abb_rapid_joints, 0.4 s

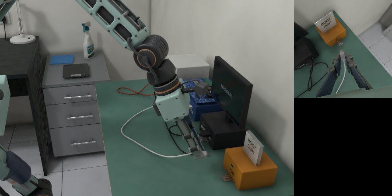R joints 32 39 -1 93 6 23 -11, 590 -351 92, 39 -21 -90, -46 -89 1, 16. Torso joints 364. Base. Camera 272 -929 587, 26 84 -47, 96 -30 1
MoveAbsJ [32.1,38.7,-1.0,92.6,6.2,22.7,-10.8], vmax, fine, tool0;
g_MoveTo 15.8;
Set_torso [364.1];
Set_base [0.0,0.0,0.0];

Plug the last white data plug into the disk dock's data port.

MoveAbsJ [45.8,46.5,13.8,84.1,5.1,25.3,-32.3], vmax, fine, tool0;
g_MoveTo 0.0;
